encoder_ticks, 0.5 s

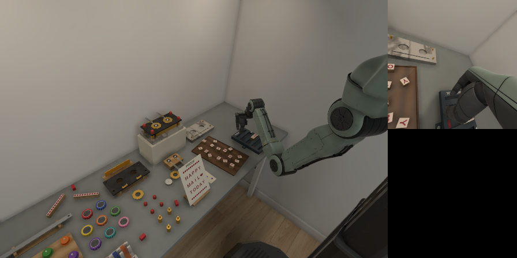R joints 25 18 98 -4 -86 5, 614 -241 120, -10 4 -99, 85 -51 -11, 15, tips 19 32 149, 20 80 150, 8 52 89, -13 48 80. Torso joints 754. Base. Camera 3 678 931, 59 -52 -62, -62 -78 5
2329,2257,3161,2002,1075,2103,15,19,32,149,20,80,150,8,52,89,-13,48,80,754,0,0,2048

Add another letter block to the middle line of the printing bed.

2141,2285,3102,1756,991,2537,15,19,32,149,20,80,150,8,52,89,-13,48,80,754,0,0,2048
